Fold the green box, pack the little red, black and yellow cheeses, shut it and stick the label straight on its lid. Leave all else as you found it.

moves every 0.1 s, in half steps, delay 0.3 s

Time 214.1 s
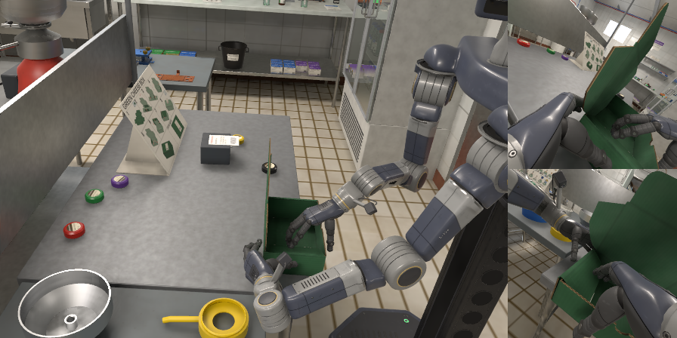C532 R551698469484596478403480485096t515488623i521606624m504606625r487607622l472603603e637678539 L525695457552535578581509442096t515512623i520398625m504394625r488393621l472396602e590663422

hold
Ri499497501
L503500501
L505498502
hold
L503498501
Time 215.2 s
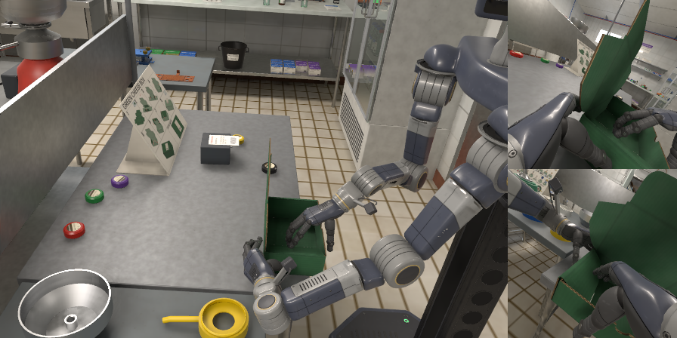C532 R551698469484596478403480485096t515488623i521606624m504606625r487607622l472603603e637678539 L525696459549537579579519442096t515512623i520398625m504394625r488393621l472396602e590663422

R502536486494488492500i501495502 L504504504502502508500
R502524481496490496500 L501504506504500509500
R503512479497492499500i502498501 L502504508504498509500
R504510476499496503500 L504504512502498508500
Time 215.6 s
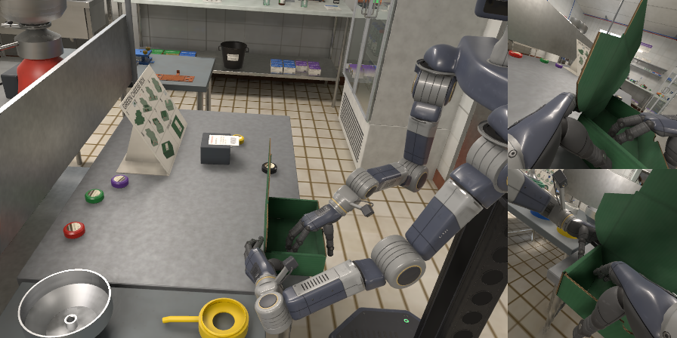C532 R552703468491596474403485480096t515488623i520606624m504606625r487607622l472603603e637678539 L526696459549538579579521442096t515513623i520398625m504394625r488393621l472396602e591664423

R506510472500496504500i504500500 L504506516501500506500t500495502
R508510471500496504500i507501500 L504508516503500505500t500492503
R509508469502494504500i510502500m501500500 L504508518t500488504i501495498
R509502469501492502500 L505508520t499485505
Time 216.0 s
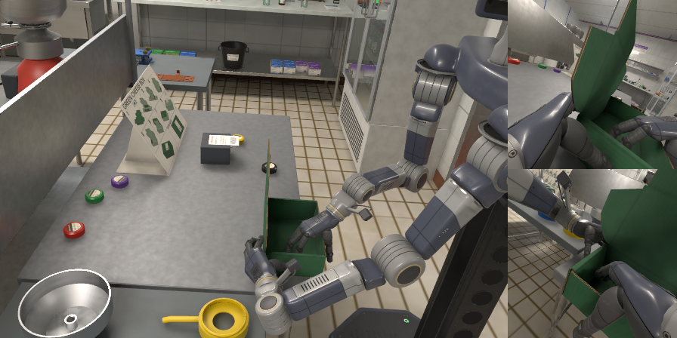C532 R551706464490595471404483477096t515488623i515602625m503606625r487607622l472603603e637678539 L525696460546540580577527442096t515519620i520398625m504394625r488393621l472396602e590664423

R509498469501492502500i513504500 L507508519t500480507i501494498
R511496472i514505499 L507506519t500477508i501494498
R510496479i515505499 Lt499475508
Ri513504499 Lt499473508i500499500
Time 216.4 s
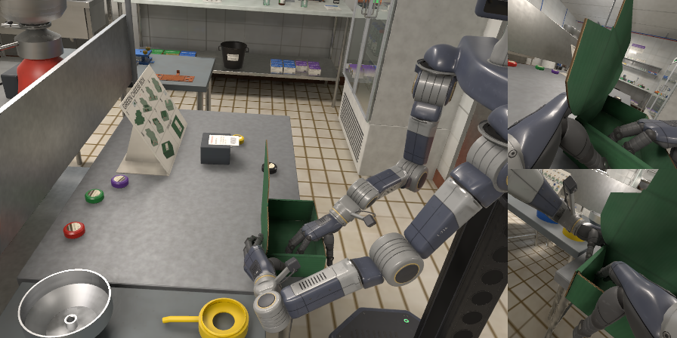C532 R551706462486595471405479478096t515488623i513602625m502606625r487607622l472603603e637678538 L525697461547540579575528441096t515524618i521397625m504394625r488393621l472396602e589664423

Ri512504499 Lt499472508
Lt499470509i500502501
R504498487i513503499 L503506514504494503500t499468508
R504506487499492498500 L502506513t499466508
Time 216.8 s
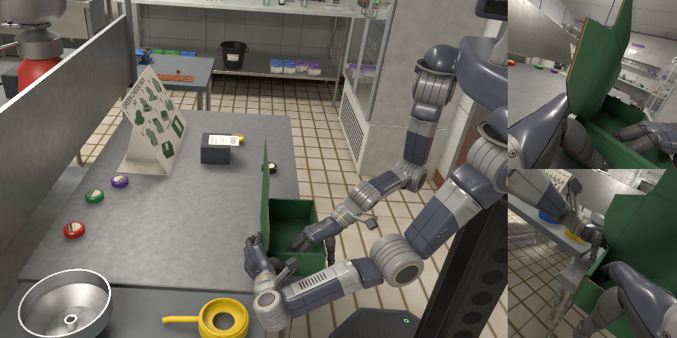C532 R552707460486595472405479478096t515488623i517605624m504607625r487607622l472603603e637679538 L525697462547540579575528441096t515522619i521393624m504394625r488393621l472396602e590664424

R506512486498490496500i514503499 L504508512504494504500t499465508
R508512485498490496500 Lt499465507i500502501
R509510487i515500500 L503508514504496504500t499466507i500503501
R511510486 L503508514
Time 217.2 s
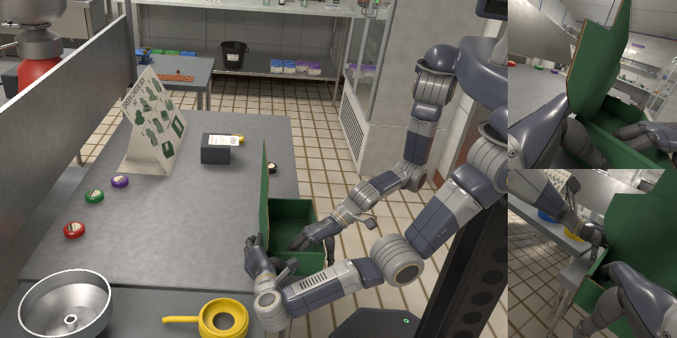C532 R552708461487595472404480478096t515488623i517607623m504607625r487607622l472603603e637678538 L525697462546541579575529441096t515518621i521392624m504394625r488393621l472396602e590664424

R511512486i515498501 L503508514504494504500t497467506i500504502
Ri516497501 Li501505502
Ri516496501
Ri516494501 Lt495467506i501505502
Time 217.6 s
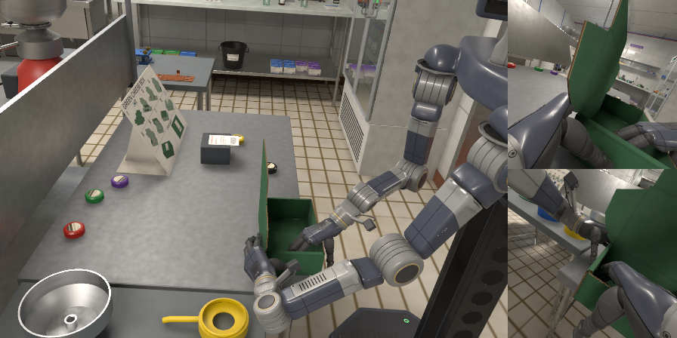C532 R552709461487595472404480478096t515488623i518609622m504607625r487607622l472603603e637678539 L525697461546541579575530441096t517516622i521392623m504394625r488393621l472396602e589663423

R510512484498490496500i516492502 Li501505502
R512512483i516490503m498499500 Lt494467505i501506502
Ri516488504m498499500
Ri515485504 Lt493468505
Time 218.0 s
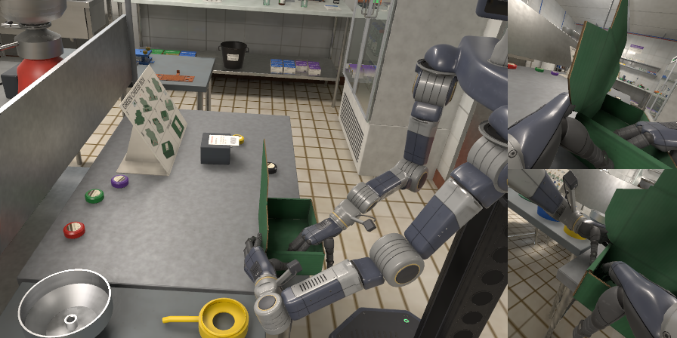C532 R552709462486595472404480479096t515488623i519609622m505607625r487607622l472603603e637678539 L525697461545541579575531441096t518516622i521393624m504394625r488393621l472396602e590663423

Ri515483504 Lt493468505i501506502
Ri515482505m499498501 Lt492467505
Ri515482505 Lt492466505i501507502
R513512487499486494500i515483504 L504506512503492501500
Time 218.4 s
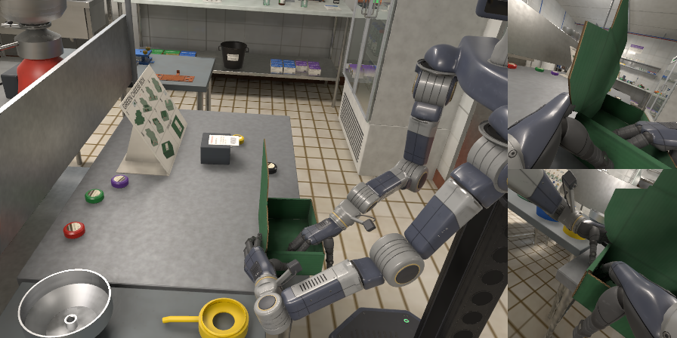C532 R551709462486595472404480479096t515488623i519607623m504607625r487607622l472603603e637678539 L525697461545541579575531441096t517516622i521393624m504394625r488393621l472396602e590664423

R511510495500484491500 L504504496498478496500t491465505
R508510503499480489500i515490502m499499501 L507500479495466494500
R506508508500480487500i513496500 L507496470494464492500t493468504i500505502
R505508511500482487500i513501499m497498501 L505494466493464490500t498476502
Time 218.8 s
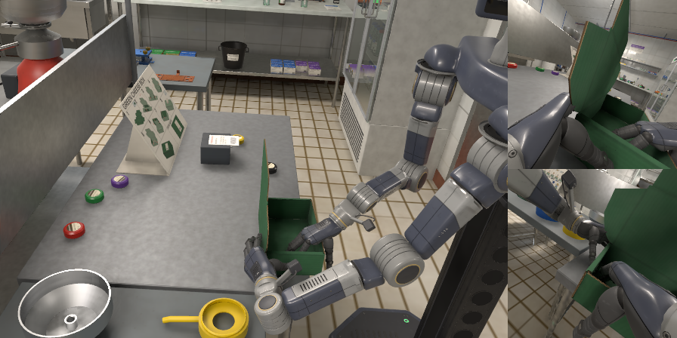C532 R551709462486595472404480479096t515488623i521600626m504606625r487607622l472603603e637678538 L525697461545541580576530442096t517515622i521394624m504394625r488393621l472396602e590664423

R504508504i510504498m496497501r500499500 L505492466490464494500t503487501i500501500
Ri508508497m496495501 L508490467488464499500t503498501i500496499
Ri505511496m495494501r499498501 L511490468486466503500t505514500i499495498
Ri503514496 L513490471484468504500t506524497i500493497
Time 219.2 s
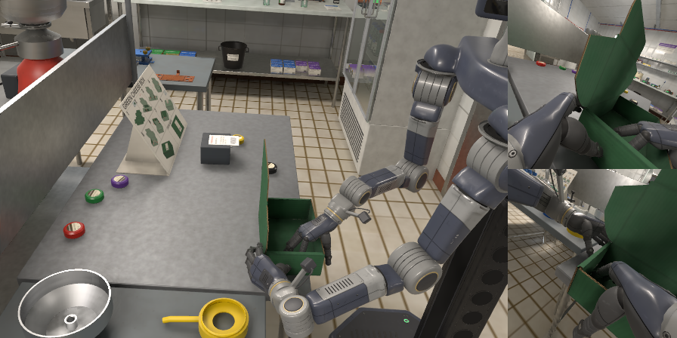C532 R551708465494595470406484471096t515488623i529591628m506609625r488608621l472603603e637679539 L526697454528544585589520460078t506489626i522399626m504394625r488393621l472396602e604672426

Ri501516495m496492502 L515490477479470502500t505523496
Ri499515495 L519490484475474499500t503516496
Ri498513495m498492502r499497501 L523490493472480494500i500496499
Ri497511496m498491502 L527490500470486488500
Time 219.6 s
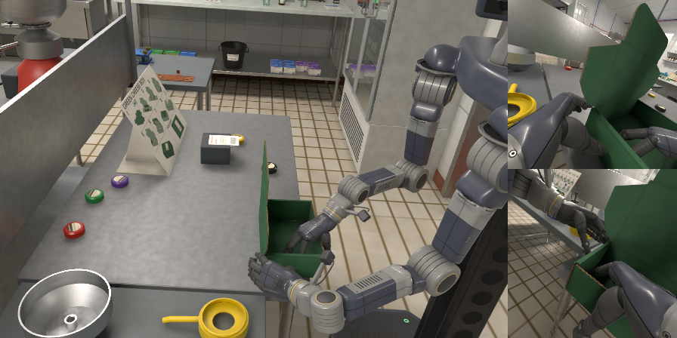C532 R551708464495595470406485468096t515488623i533595627m504610625r488608621l472603603e637678538 L527695447505553584597518483085t512496627i521398625m504394625r488393621l472396602e618677430

Ri497509497m499491502 L528490502469488487500
Ri497506497m499490501 L529490504470486488500
Rt499500499i494501499 L527490504470486488500
Ri494496501 L525490505468488489500
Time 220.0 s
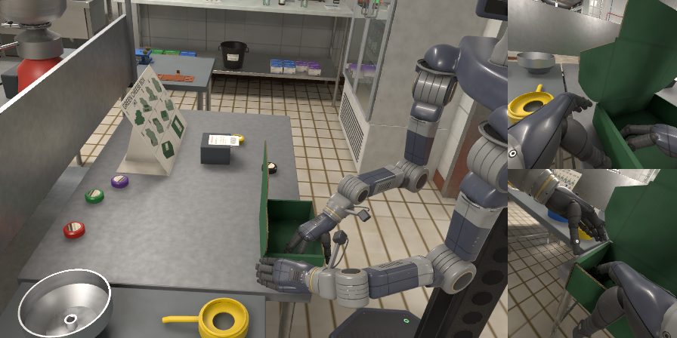C532 R551708464495595469407484468096t515488623i529609623m503609625r487607622l472603603e637678538 L532693444495572569599510497096t515512623i521395624m504394625r488393621l472396602e630678434

Ri495497501m500490502 L522486509466490490500
Ri498499500 L518478513466492490500
Rt500502501r500498500 L509468522464496496500
Rt501503501i500502499 L503464532463500498500
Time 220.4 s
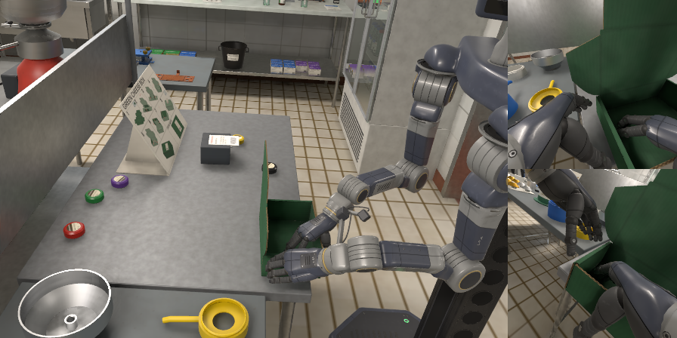C532 R551708464495595469407484468096t515488622i523607624m503607625r487607622l472603603e637678538 L537692444496585552600502505096t515512623i521394624m504394625r488393621l472396602e635678435

Rt501504502i500503499m501490502 L506474539463500498500
Rt501504501 L511486539469500500500
Rt501503501 L507494523482500500500
Rt501501500r500500501
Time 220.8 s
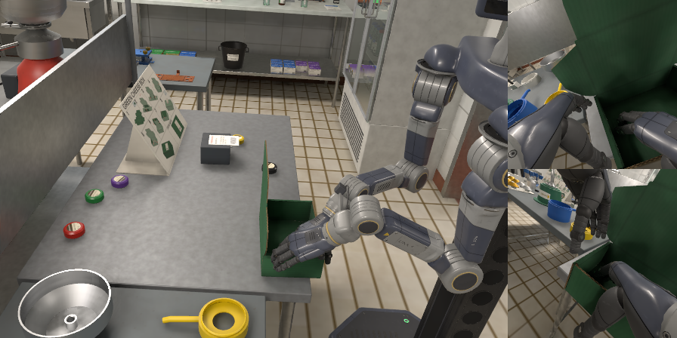C532 R551708464495595469407484468096t515489623i521602625m503607625r487606622l472603603e637678538 L539686448498596527600500508096t515512623i521394624m504394625r488393621l472396602e632678434

hold
Rt500499499
hold
hold
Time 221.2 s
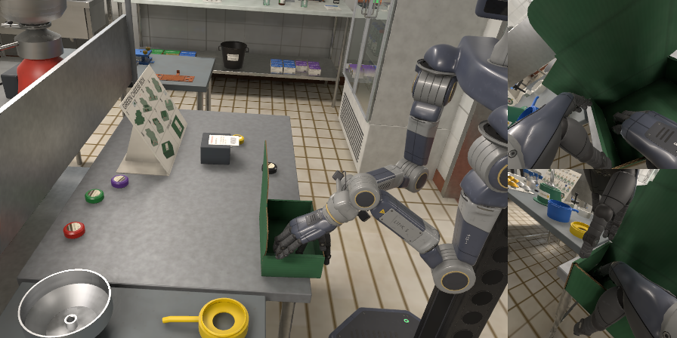C532 R551708464495595469407484468096t516493624i521604625m504607625r488606622l472603603e637678538 L541684453498599512600501509096t515512623i521394624m504394625r488393621l472396602e630678434

Rt499497500r500500499
Rt499496500m499493502
Rr500501499
Rt500498500m499494502r500501500
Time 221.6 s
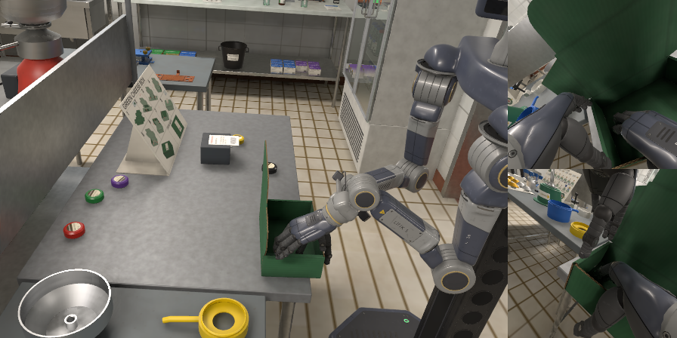C532 R551708464495595469407484468096t516492623i521604625m505604625r488606622l472603603e637678538 L541684453498599512600500509096t515512623i521394624m504394625r488393621l472396602e629678434

hold
L497502499
Rm498495502 L488510495500504500500
L487514493
L494518496
Rm499496501 L500520500
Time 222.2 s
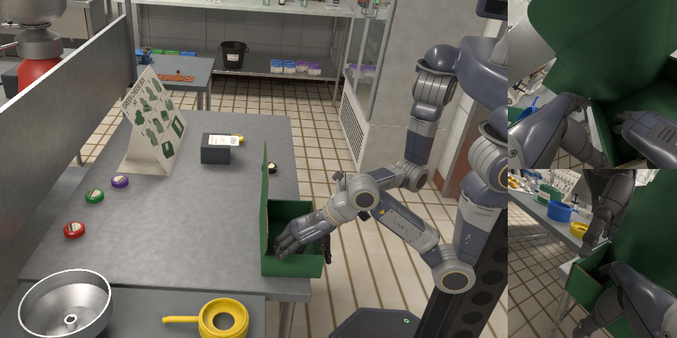C532 R551708464494595469407484468096t515487623i521604625m505605626r488607622l472603603e637678538 L540685453498599512600500509096t515512623i521394624m504394625r488393621l472396602e629678434

Rm499496501 L501520502
L503520501
Rm499496501 L503528501
L504532500
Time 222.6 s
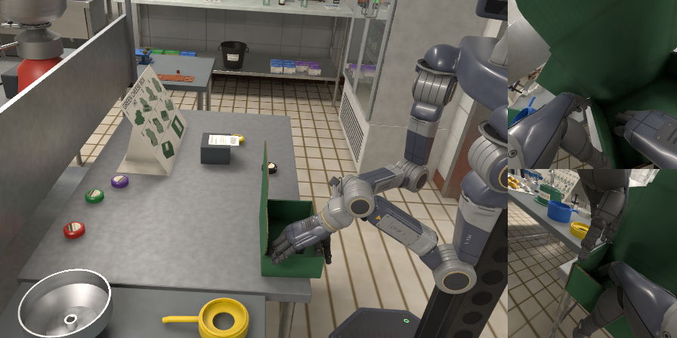C532 R551708464494595469407484468096t515487623i521604625m504605626r488607622l472603603e637678538 L538688452498599513600501507096t515513622i521394624m504394625r488393621l472396602e630678434

Rm498496501 Lt500497501
Lt500496501
Rm498496501
Lt500495501
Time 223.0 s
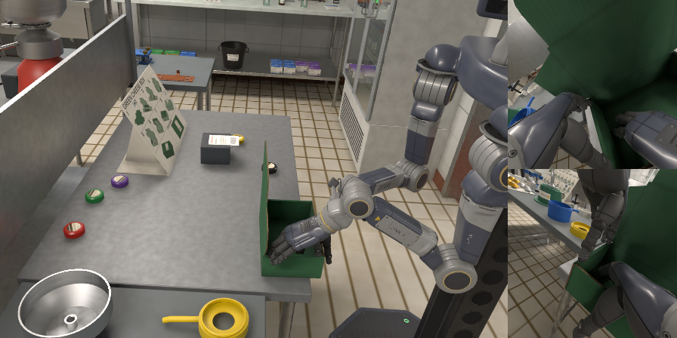C532 R551708464495595469407484468096t515487623i521604625m504606626r488607622l472603603e637678538 L538689452499599513600500507096t515515622i521394624m504394625r488393621l472396602e630678434

L504532500
Lt500495501
Rm499496501 Lt500494501
Lt499493501
Lt499494501i499502501
hold
R501506506 L500532500504502503500t499495501i499503501
R504494521m499495501 L494534496517508503500
R503480532501504497500 L488536495528514502500
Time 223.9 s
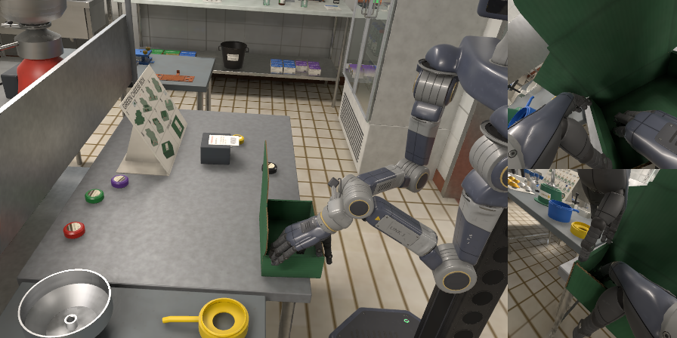C532 R552708464495595469407484468096t515487623i521604625m504607625r488607622l472603603e637678538 L538689452500599513600499507096t516513622i521393624m504394625r488393621l472396602e629678434

R498468532499512503500m500498500 L487538496530516501500
R492464529496518509500m501503499 L485538496530516498500t494492502i501500500
R489468528496524513500m501504499 L481540498532518497500
R489470532495526516500 L480540501531518496500t491493501i501498499
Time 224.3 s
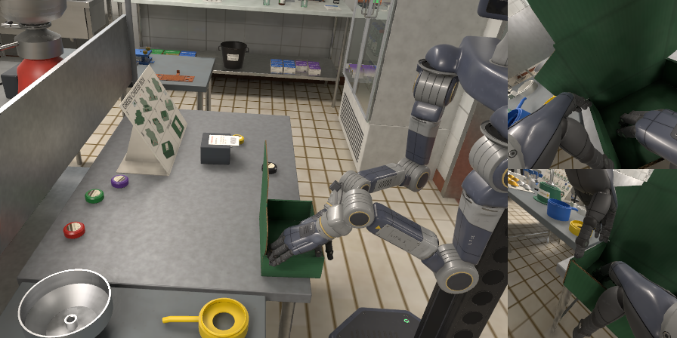C532 R553706468495595470406486469096t515487623i521604625m503603626r488607622l472603603e638678540 L537689451499597525600501501096t519516621i520396625m504394625r488393621l472396602e630678434

R489472546493522517500 L485536501530518494500t497499501
R493478562496518518500 L487532502531518491500t501503500
R495486574497512517500 L487530502531518491500t503504500
R495492583496508515500 L489528501530520492500i493502501
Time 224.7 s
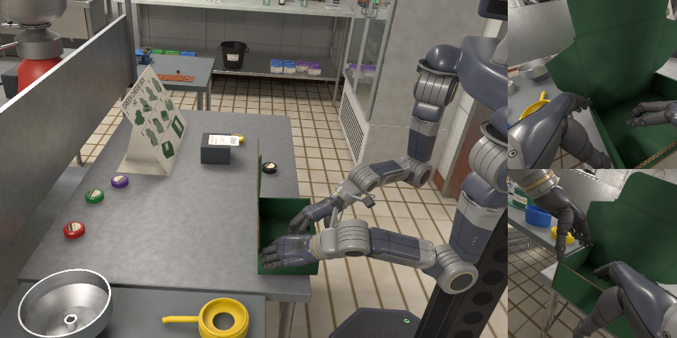C532 R551698475481593468404475486096t515487623i521604625m504606625r488607622l472603603e642678546 L533691450500588548599506490096t513509623i524393624m504394625r488393621l472396602e628678434

R496494587496506515500 L488524504530520492500
R498494572497506513500e536478545 L489524505531520491500i490503501
R497498539 L489522505531520491500i489506502m504499501
R498500510501500502500 L489520501530518492500i489508503
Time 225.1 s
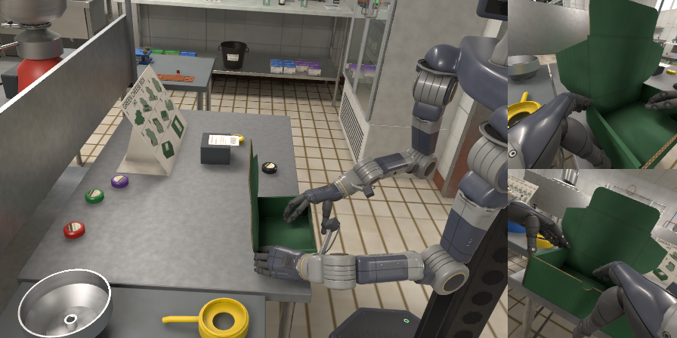C532 R549694490466588468407463496096t515487623i521604625m504606625r488607622l472603603e650675557 L529693450506574567597511479096t514512623i528393624m501395625r488393621l472396602e621678432

L489518496529514495500i488509503m505498501
Rl499502499 L494514492521506496500i490510503
R502502499 L502506486502488499500i491511503m503496500
L509492478487474502500i499500500m499500499
